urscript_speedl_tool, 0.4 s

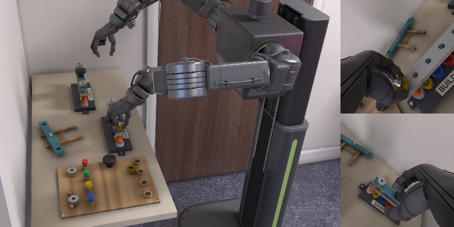R -217 642 1429, -1 100 0, -96 -1 -27, 35, tips 13 16 105, 19 63 105, 5 63 105, -8 34 55, -18 33 50. L -136 770 1139, 0 100 0, 100 0 9, 19, tips 13 -23 104, 20 -55 105, 5 -55 105, -9 -36 47, -18 -35 43. Base. Camera 856, 2 53 85, 100 -4 0

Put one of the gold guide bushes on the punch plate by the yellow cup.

speedl(in_tool([0.000, 0.000, 0.000, 0.00, 0.00, 0.00]), a=5) # right
rq_move(145) # right
set_thumb([0.000, 0.000, 0.000]) # right
set_index([0.000, 0.000, 0.000]) # right
set_middle([0.000, 0.000, 0.000]) # right
set_ring([0.000, 0.000, 0.000]) # right
set_little([0.000, 0.000, 0.000]) # right
speedl(in_tool([0.001, -0.002, -0.003, 0.00, 0.00, 0.00]), a=5) # left
rq_move(175) # left
set_thumb([-0.003, 0.043, 0.011]) # left
set_index([0.003, -0.026, 0.005]) # left
set_middle([0.000, -0.026, 0.006]) # left
set_ring([0.000, 0.000, 0.000]) # left
set_little([0.000, 0.000, 0.000]) # left
set_base([0.000, 0.000, 0.000])
